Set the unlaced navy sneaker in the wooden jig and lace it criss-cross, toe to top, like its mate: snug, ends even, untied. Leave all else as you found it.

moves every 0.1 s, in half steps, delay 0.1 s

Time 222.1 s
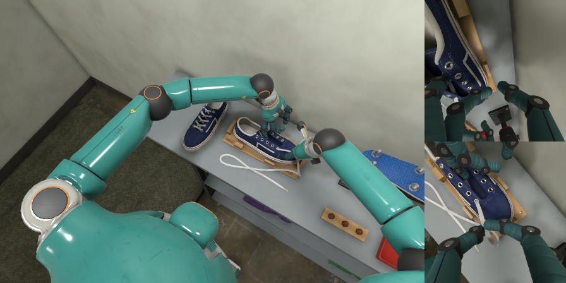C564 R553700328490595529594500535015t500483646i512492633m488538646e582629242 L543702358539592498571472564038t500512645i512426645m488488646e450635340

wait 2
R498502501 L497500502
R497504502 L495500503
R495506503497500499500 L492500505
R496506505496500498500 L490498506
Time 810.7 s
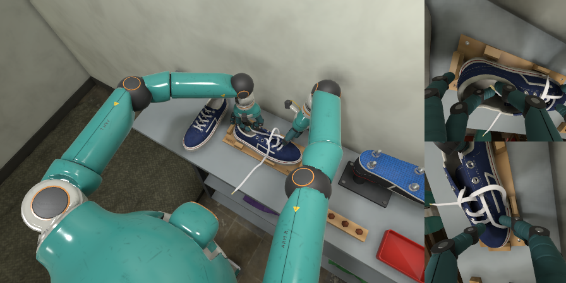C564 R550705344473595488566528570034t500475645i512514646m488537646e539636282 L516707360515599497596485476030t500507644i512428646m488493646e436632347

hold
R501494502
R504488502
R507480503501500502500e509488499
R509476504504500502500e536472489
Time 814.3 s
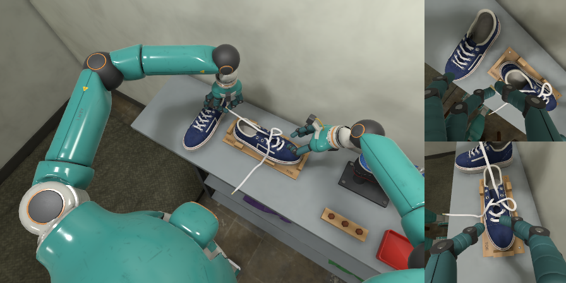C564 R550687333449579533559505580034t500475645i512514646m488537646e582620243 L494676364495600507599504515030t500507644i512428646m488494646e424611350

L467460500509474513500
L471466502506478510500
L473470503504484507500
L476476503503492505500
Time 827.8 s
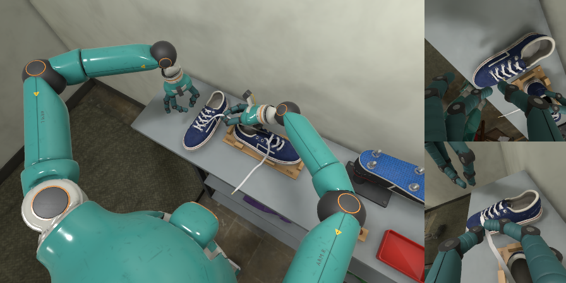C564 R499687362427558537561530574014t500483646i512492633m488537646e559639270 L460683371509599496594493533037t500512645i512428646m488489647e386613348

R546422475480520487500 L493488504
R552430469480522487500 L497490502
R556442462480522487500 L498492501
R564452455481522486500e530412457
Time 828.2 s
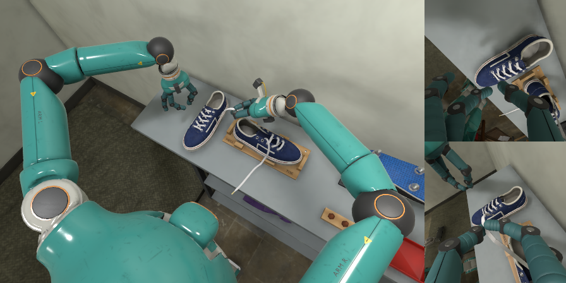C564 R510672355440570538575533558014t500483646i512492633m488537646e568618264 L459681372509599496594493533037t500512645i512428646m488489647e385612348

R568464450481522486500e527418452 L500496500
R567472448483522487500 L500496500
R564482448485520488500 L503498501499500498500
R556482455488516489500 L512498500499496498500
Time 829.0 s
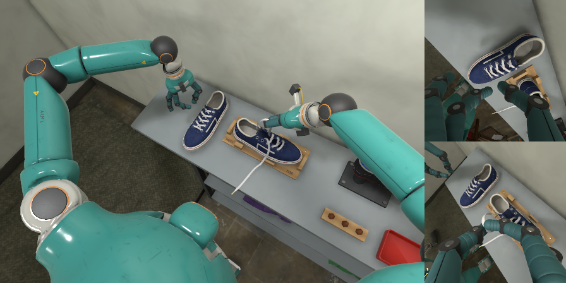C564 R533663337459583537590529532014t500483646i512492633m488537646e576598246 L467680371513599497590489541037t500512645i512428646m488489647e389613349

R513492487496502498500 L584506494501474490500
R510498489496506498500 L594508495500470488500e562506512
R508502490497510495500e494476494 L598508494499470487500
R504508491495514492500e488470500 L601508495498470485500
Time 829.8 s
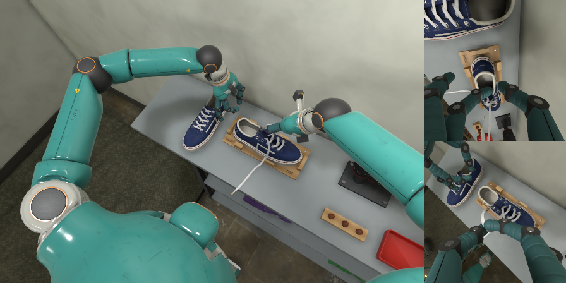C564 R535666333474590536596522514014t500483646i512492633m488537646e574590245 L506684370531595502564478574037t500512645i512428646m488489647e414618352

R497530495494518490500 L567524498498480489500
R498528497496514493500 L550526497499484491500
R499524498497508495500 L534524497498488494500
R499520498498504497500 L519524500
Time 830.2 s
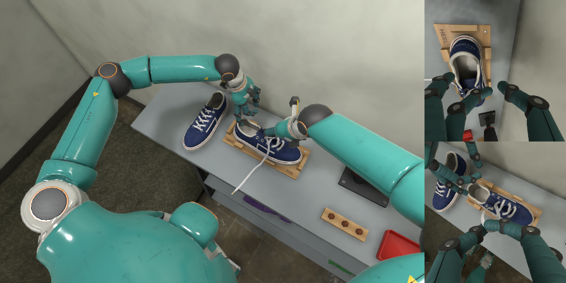C564 R535673332484593534599516501014t500483646i512492633m488537646e569587250 L520690369537593505551475583037t500512645i512428646m488489647e426623350

R500512500 L507520500501498497500
R500508500 L502510499
R500506500
L500500500
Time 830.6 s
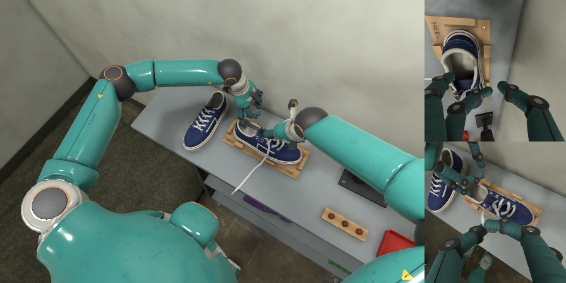C564 R535675332485593534599516500014t500483646i512492633m488537646e569587251 L521692369538592506550475583037t500512645i512428646m488489647e427625350

hold
hold
hold
hold
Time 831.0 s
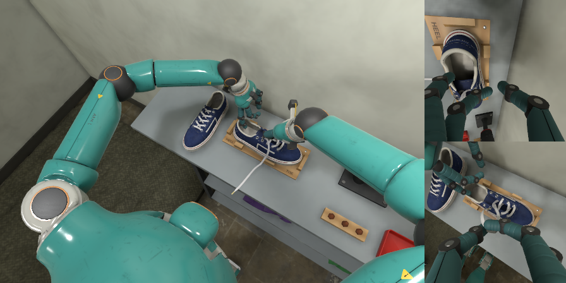C564 R535675332485593534599516500014t500483646i512492633m488537646e569588251 L521693369538592506550475583037t500512645i512428646m488489647e427625350

hold
hold
hold
hold
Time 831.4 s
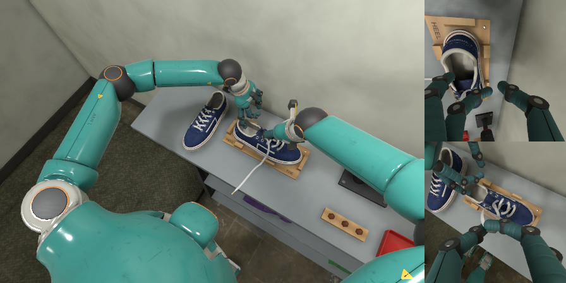C564 R535675332485593534599516500014t500483646i512492633m488537646e569588251 L521692369538592506550475583037t500512645i512428646m488489647e427625350

hold
hold
hold
hold
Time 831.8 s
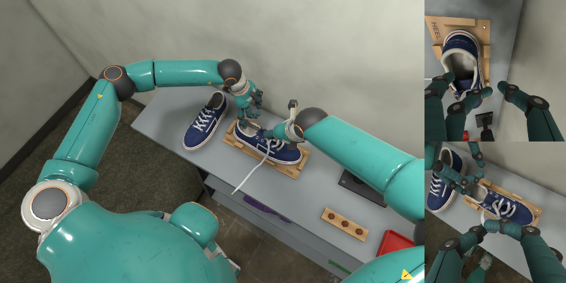C564 R535675332485593534599516500014t500483646i512492633m488537646e569588251 L521692369538592506550475583037t500512645i512428646m488489647e427625350

hold
hold
hold
hold
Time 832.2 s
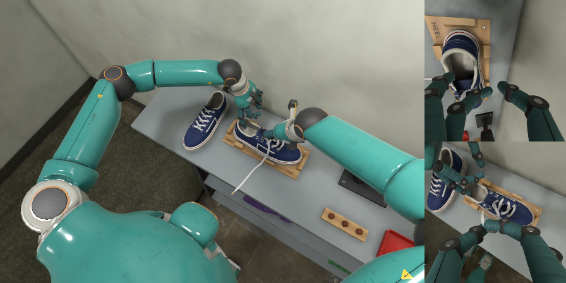C564 R535675332485593534599516500014t500483646i512492633m488537646e569588251 L521692369538592506550475583037t500512645i512428646m488489647e427625350

hold
hold
hold
hold
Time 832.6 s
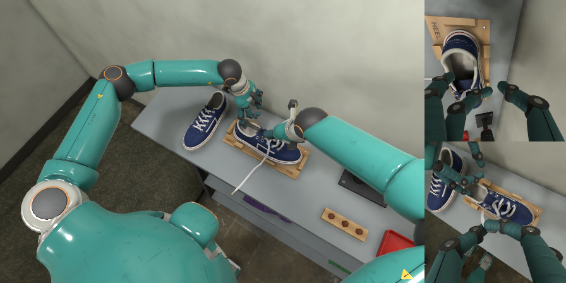C564 R535675332485593534599516500014t500483646i512492633m488537646e569588251 L521692369538592506550475583037t500512645i512428646m488489647e427625350

hold
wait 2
R500502500
hold
R498504501
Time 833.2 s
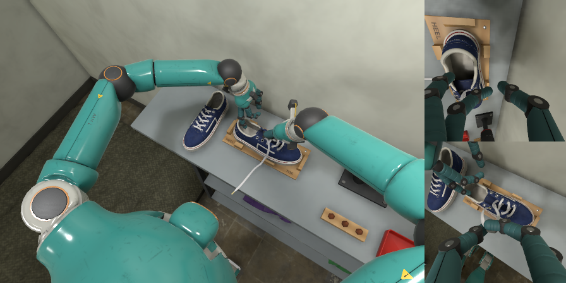C564 R535676332485593534599516500014t500483646i512492633m488537646e569588251 L521692369538592506550475583037t500512645i512428646m488489647e427625350

R498504501
R498504501
R501504502
R501504502
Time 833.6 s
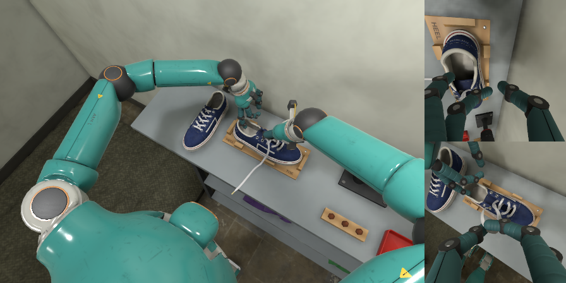C564 R535676332485593534599516500014t500483646i512492633m488537646e568588252 L521692369538592506550475583037t500512645i512428646m488489647e427625350

hold
hold
hold
R498502501
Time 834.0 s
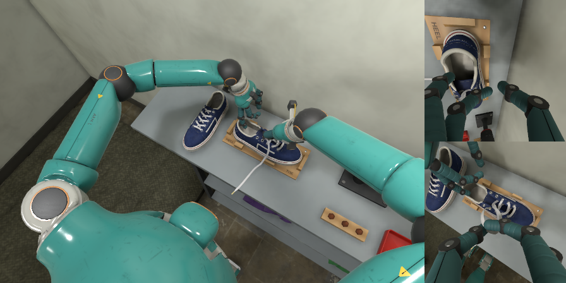C564 R535677333485593534599516500014t500483646i512492633m488537646e568588252 L521692369538592506550475583037t500512645i512428646m488489647e427625350

hold
R500500500
hold
hold
hold
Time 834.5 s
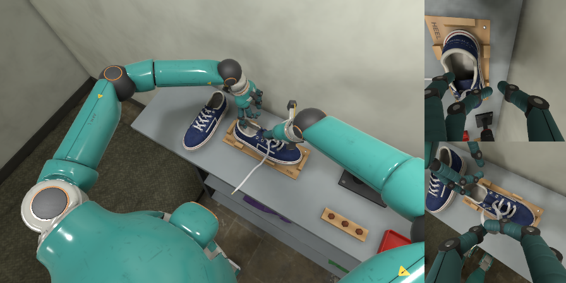C564 R535677333485593534599516500014t500483646i512492633m488537646e568588252 L521692369538592506550475583037t500512645i512428646m488489647e427625350

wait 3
R499500498
hold
R497500499
hold
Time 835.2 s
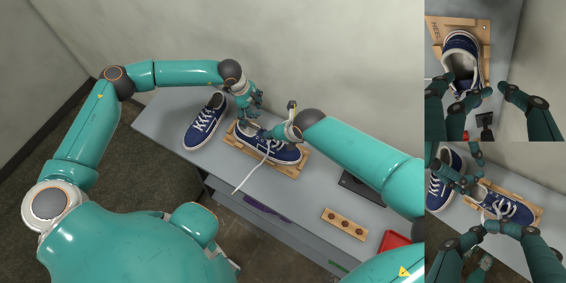C564 R534677333485593534599516500014t500483646i512492633m488537646e568588252 L521692369538592506550475583037t500512645i512428646m488489647e427625350

R497502499
hold
R499500498
hold
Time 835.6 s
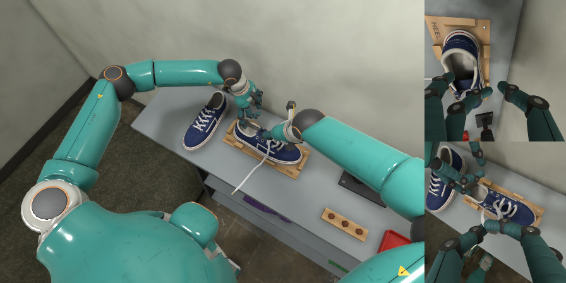C564 R534677332485593534599516500014t500483646i512492633m488537646e568588252 L521692369538592506550475583037t500512645i512428646m488489647e427625350

hold
hold
hold
hold
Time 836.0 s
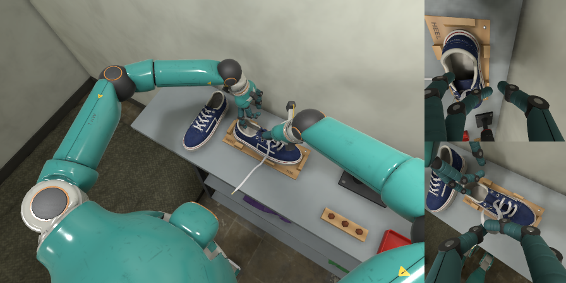C564 R534677332485593534599516500014t500483646i512492633m488537646e568588252 L521692369538592506550475583037t500512645i512428646m488489647e427625350

hold
hold
hold
R501500502
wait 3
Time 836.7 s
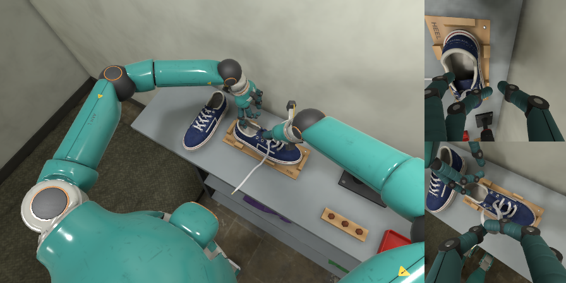C564 R534677333485593534599516500014t500483646i512492633m488537646e568588252 L521692369538592506550475583037t500512645i512428646m488489647e427625350

R500502500
hold
hold
hold
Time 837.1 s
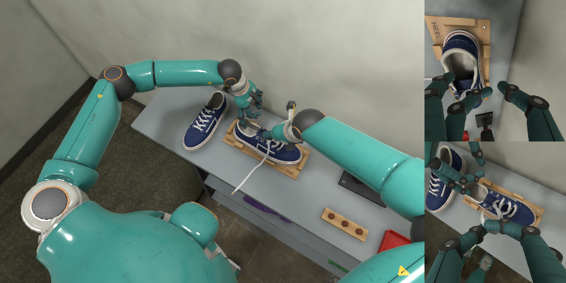C564 R534677333485593534599516500014t500483646i512492633m488537646e568588252 L521692369538592506550475583037t500512645i512428646m488489647e427625350

hold
hold
hold
R501500502
hold
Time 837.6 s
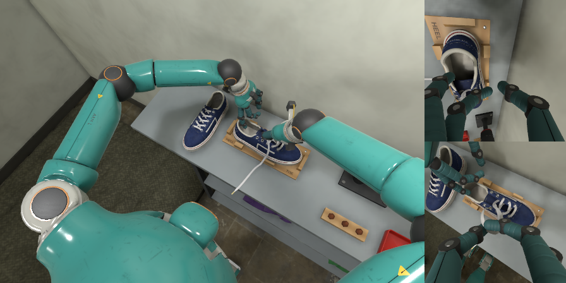C564 R534677333485593534599516500014t500483646i512492633m488537646e568588252 L521692369538592506550475583037t500512645i512428646m488489647e427625350

R502502499
R502502499
hold
R501502502
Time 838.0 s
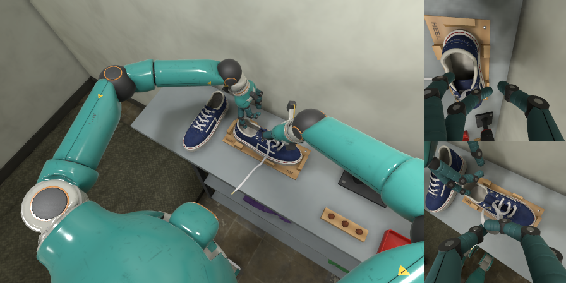C564 R535677333485593534599516500014t500483646i512492633m488537646e568589252 L521692369538592506550475583037t500512645i512428646m488489647e427625350

R501502502
R501502502
R501502502e495496503
R501504502
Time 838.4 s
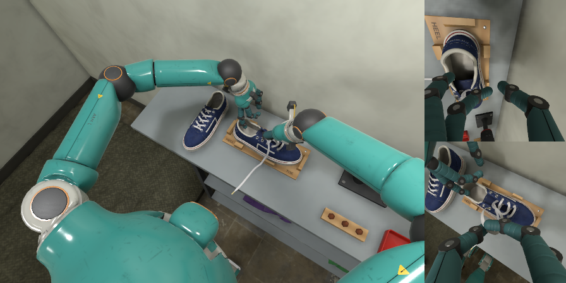C564 R535678333485593534599516500014t500483646i512492633m488537646e568589253 L521692369538592506550475583037t500512645i512428646m488489647e427625350

R501506502
R502508499500502500500
R503506501
hold
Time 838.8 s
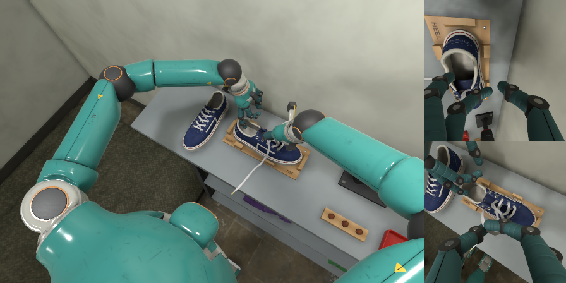C564 R535679333485593534599516499014t500483646i512492633m488537646e568589253 L521693369538592506550475583037t500512645i512428646m488489647e427625350

R500502500
R500502500
hold
hold
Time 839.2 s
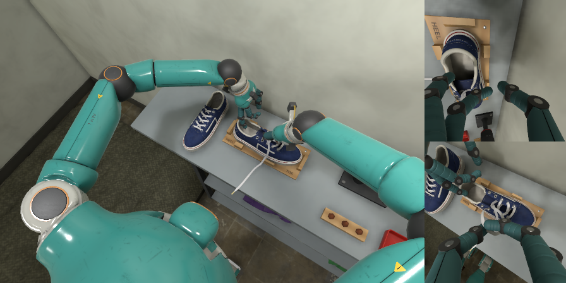C564 R535680333485593534599516499014t500483646i512492633m488537646e568589253 L521692369538592506550475583037t500512645i512428646m488489647e427625350

hold
R500502500
R500504500
R500510500
R502512499
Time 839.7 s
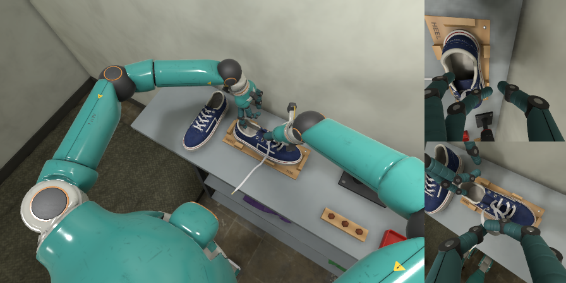C564 R535681333485593534599516499014t500483646i512492633m488537646e568590254 L521692369538592506550475583037t500512645i512428646m488489647e427625350

R503512493493498497500
R504512488488498493500
R505514482485498491500 L500500496499506503500
R507516477485498491500 L498502489499514506500
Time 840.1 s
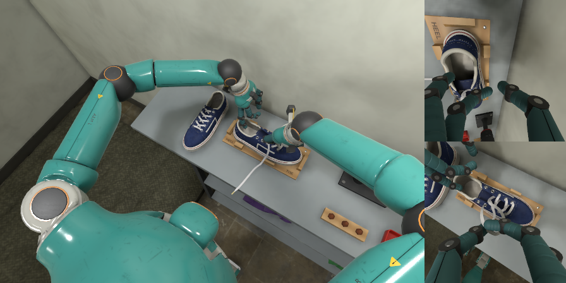C564 R536684331489596527599512500014t500483646i512492633m488537646e567590255 L521693369537593505551475582037t500512645i512428646m488489647e427625350

R508520476488498493500 L497502481501522509500
R508524476493498497500 L496504474500528512500
R509526477 L494504473500530512500
R510526479 L494504473500532512500
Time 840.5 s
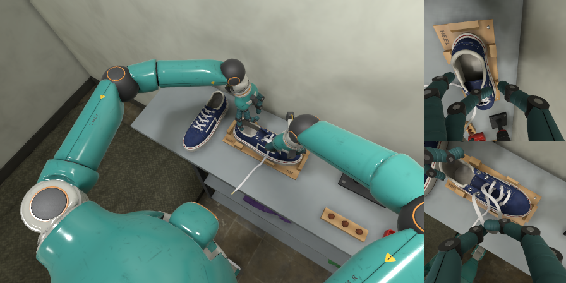C564 R538689325492597522600509500014t500483646i512492633m488537646e567591256 L520693364530595499568479571037t500512645i512428646m488489647e430625350

R510528479 L494504473499532513500
R509528480503500501500 L496506474499532513500
R509530485507500503500e509506492 L496508474500530512500
R506530487510500505500e509508492 L496510479501524509500
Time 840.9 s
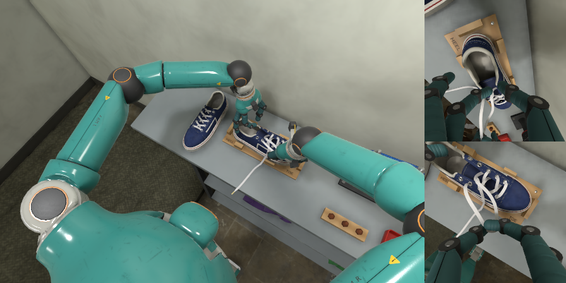C564 R540694322491597523600509500014t500483646i512492633m488537646e569593254 L519694358522597493582486555037t500512645i512428646m488489647e433625349

R503530493510500505500e508512497 L497512488500516507500
R498526501507500503500 L498512494
R496518509504500502500
R496506512
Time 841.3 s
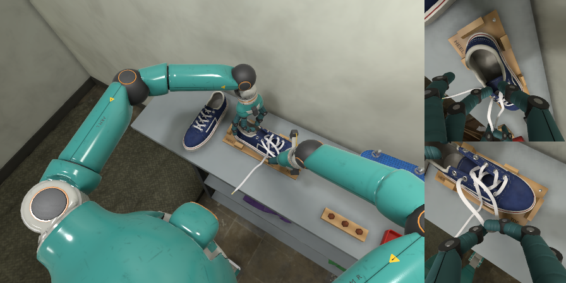C564 R540700321488595529599512501014t500483646i512492633m488537646e570595254 L518697356517598491588489547037t500512645i512428646m488489647e436626348

R495502508
hold
L500502500
L500502500500502500500
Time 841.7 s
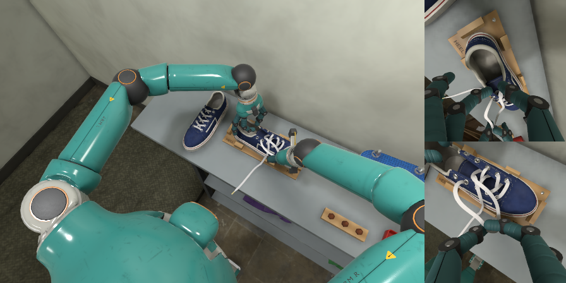C564 R539700322488595529599512501014t500483646i512492633m488537646e570596255 L518697356517598491588489547037t500512645i512428646m488489647e436626348

hold
hold
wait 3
R502500496502500499500
R506500491505500497500
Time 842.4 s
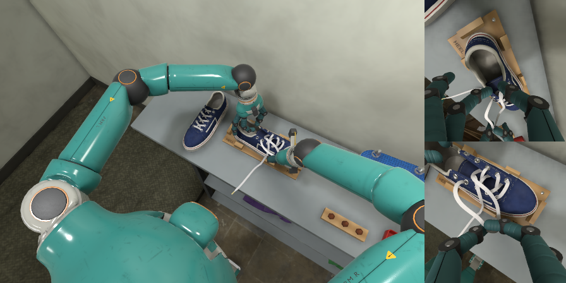C564 R539700322488595530599512501014t500483646i512492633m488537646e570596255 L518697356517598491588489546037t500512645i512428646m488489647e436626348

R509500485508498495500
R509498480510496494500e506490484
R507500481508498495500e513500480
R504500488507500496500e514506484 L500500500
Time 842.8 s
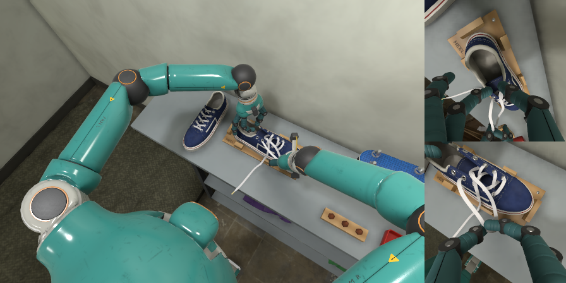C564 R541700319491593535600508503014t500483646i512492633m488537646e571594251 L518697356517598491588489546037t500512645i512428646m488489647e436626348

hold
hold
hold
hold
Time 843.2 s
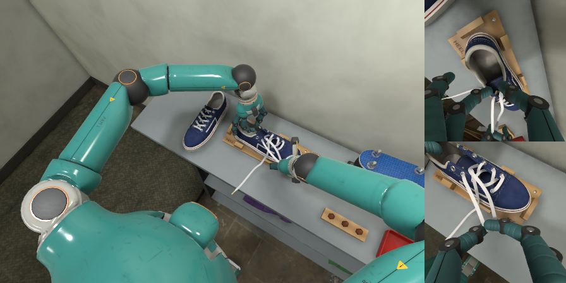C564 R542700318492593537600507503014t500483646i512492633m488537646e572594251 L518697356517598491588489546037t500512645i512428646m488489647e436626348

R502500499
hold
hold
hold
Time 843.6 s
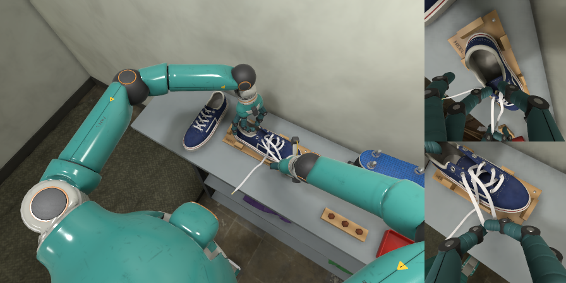C564 R542700318492593537600507503014t500483646i512492633m488537646e572594250 L518697356517598491588489546037t500512645i512428646m488489647e436626348

R498500504497500502500
R496500509495500503500e504512502
R496500517492500505500e505520504
R496500519491498508500
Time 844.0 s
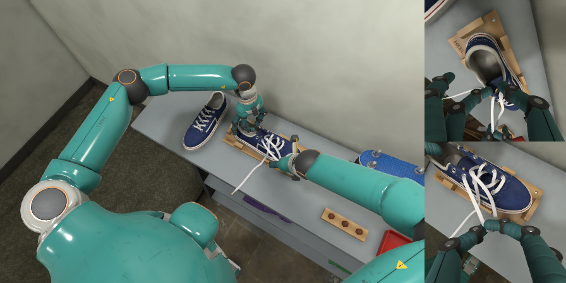C564 R541700320490594533600509503014t500483646i512492633m488537646e573596251 L518697356517598491588489546037t500512645i512428646m488489647e436626348

R492498521493498504500
R493502519493498500500
R494500516
R495500510497498499500
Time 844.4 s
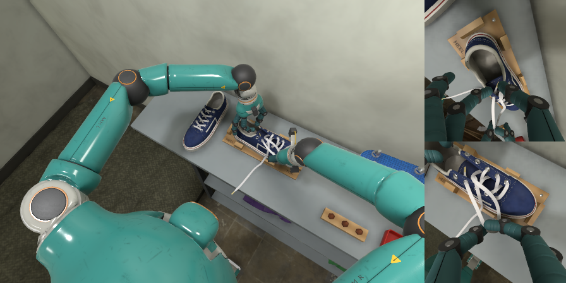C564 R540700323488595529599511504014t500483646i512492633m488537646e572598254 L518697356517598491588489546037t500512645i512428646m488489647e436626348

R496500505499498498500
hold
hold
hold
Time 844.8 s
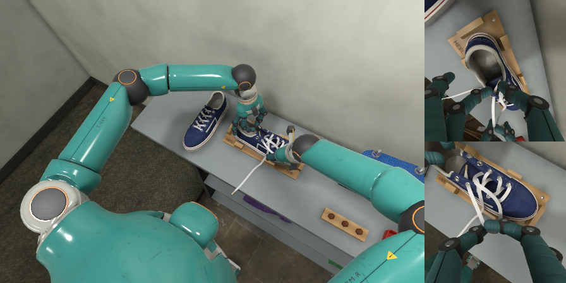C564 R539700324489595528599510505014t500483646i512492633m488537646e571599255 L518697356517598491588489546037t500512645i512428646m488489647e436626348

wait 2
R505498504502494499500
R510496508502486496500
R514494510503480493500
R515494512505474492500
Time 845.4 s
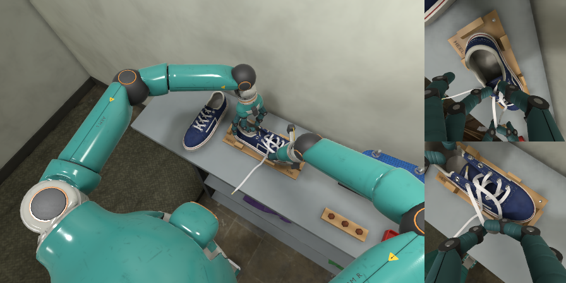C564 R541699326489595528599507514014t500483646i512492633m488537646e572600254 L518697356517598491588489546037t500512645i512428646m488489647e436626348

R515494516505470492500
R515496519504468491500
R508496521501472490500
R503498519499476491500
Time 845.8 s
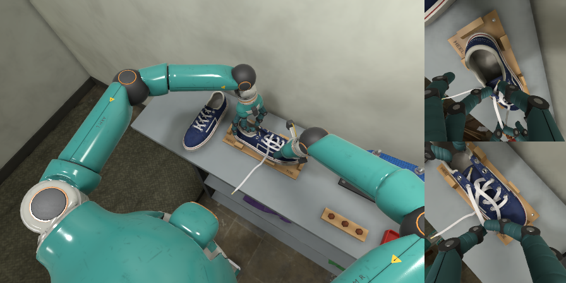C564 R544698329489595528594501535014t500483646i512492633m488537646e572603255 L518697356517598491588489546037t500512645i512428646m488489647e436626348

R499498517499484491500
R496500509497494492500e485492517
R496500505e487492513
hold
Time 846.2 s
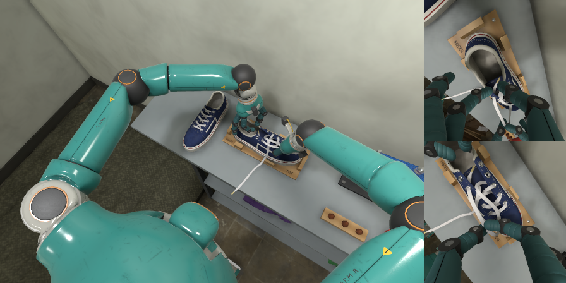C564 R544698332492596526591496542014t500483646i512492633m488537646e570602258 L518697356517598491588489546037t500512645i512428646m488489647e436626348

hold
hold
hold
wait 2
R506500498504496502500
